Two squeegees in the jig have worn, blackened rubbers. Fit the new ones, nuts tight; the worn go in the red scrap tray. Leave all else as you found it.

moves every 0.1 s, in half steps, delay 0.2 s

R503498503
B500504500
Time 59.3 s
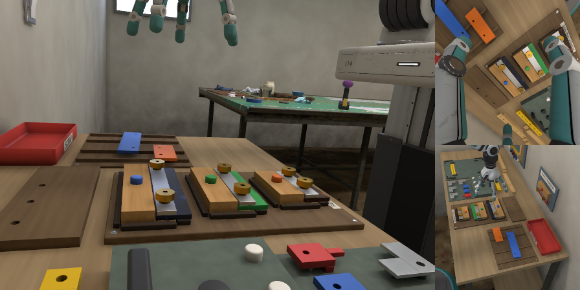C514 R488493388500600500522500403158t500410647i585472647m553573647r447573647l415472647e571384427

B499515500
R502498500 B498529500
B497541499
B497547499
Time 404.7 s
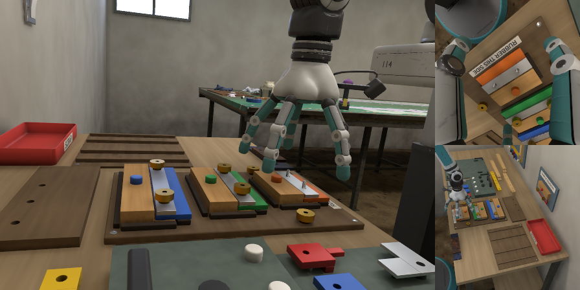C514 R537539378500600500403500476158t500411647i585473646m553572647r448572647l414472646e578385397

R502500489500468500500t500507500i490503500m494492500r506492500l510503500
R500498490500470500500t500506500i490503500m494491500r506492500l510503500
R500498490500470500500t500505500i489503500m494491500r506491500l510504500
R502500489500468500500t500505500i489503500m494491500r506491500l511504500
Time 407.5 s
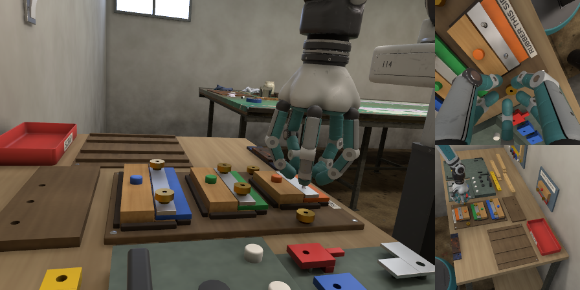C514 R536540359500600501529501404032t500473646i522493645m513519645r486518645l478493645e578388387

R502500489498468500500
R502502489500468500500
R502500489500470500500
R500500490500470500500
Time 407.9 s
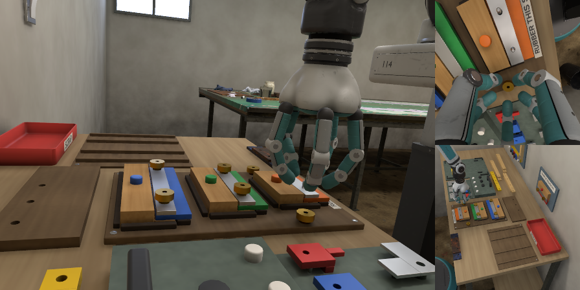C514 R536540356500600500551500414037t500473647i525492647m515521646r484521647l475492647e577389386

R500502490500470500500
R500502492500472500500
R503502493500478500500
R503504495500488500500
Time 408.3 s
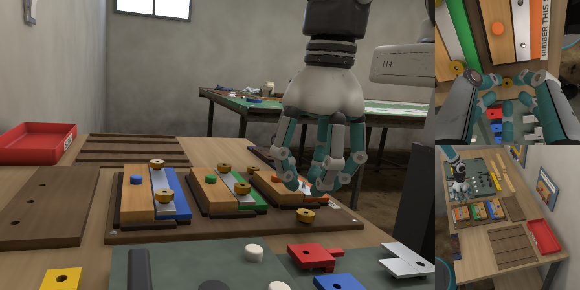C514 R536541353500600501571501430037t500473647i525492647m515522646r484522647l475492647e577390384

R501506498
R500508500
R500510502
hold
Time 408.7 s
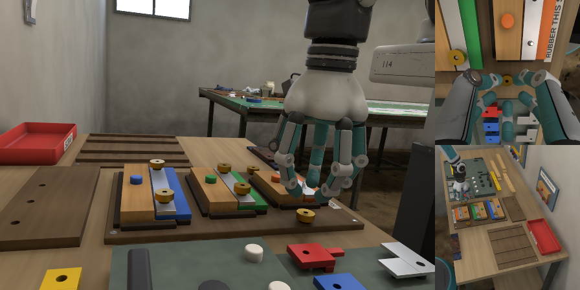C514 R536542352500600501576501436037t500473647i525492647m515522646r484522647l475492647e576391383

hold
hold
hold
R500516502
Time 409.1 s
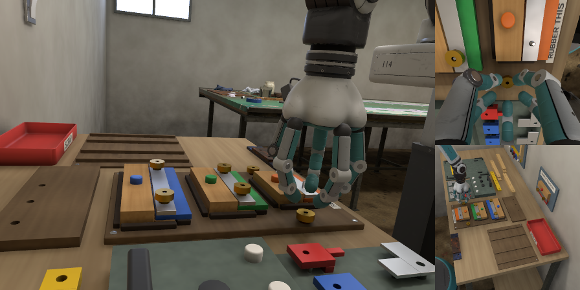C514 R536543352500600501576501435037t500473647i525492647m515522646r484522647l475492647e575392382

R500532502
R501538504
R501532504t500502500i499500500m499499500r501498500l501501500
R503518503t500506500i495502500m497496500r503496500l505502500
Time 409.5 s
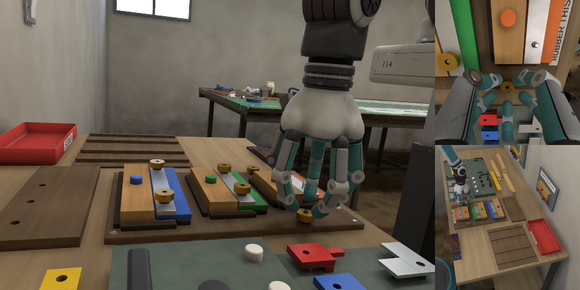C514 R536549352500600501576501435037t500473647i525492647m515522646r484522647l475492647e572395380

Rt500509500i492503500m495493500r505493500l508503500
Rt500505500m496494500r503496500l510503500
Rt500505500i495502500r503495500l505501500
Rt500502499i498500499r501498499l501500499
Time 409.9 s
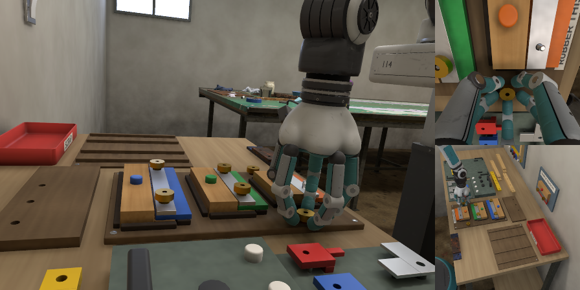C514 R536552352500600501576501435024t500481647i519494647m512516647r488517647l481494647e571397379

Rt500506497i494502496m496494496r505494496l506502496
Rt500509495i489503494m493490493r507490493l511504493
R500496502i489504494m492489493r508489493l512504493
R500486502m493491494r507490494l511504494
